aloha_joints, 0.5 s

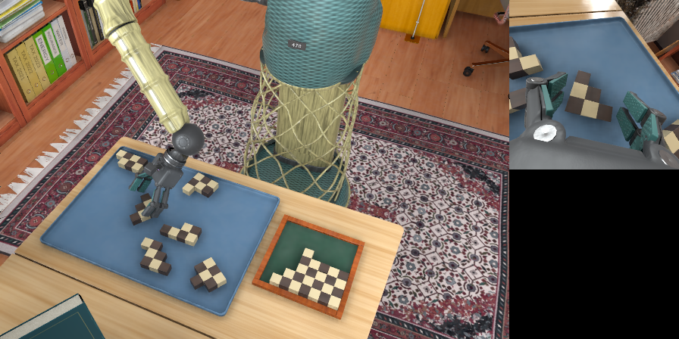R joints 114 29 39 108 57 68 128, 812 -235 44, 52 -42 -75, -62 -78 1, 93. Torso joints 633. Camera 1443 337 1057, -63 -24 -74, -37 93 2
[1.982, 0.506, 0.685, 1.890, 0.999, 1.186, 2.238, 0.83, 0.633]

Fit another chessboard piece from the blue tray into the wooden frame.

[1.982, 0.502, 0.683, 1.889, 1.000, 1.191, 2.237, 0.38, 0.633]
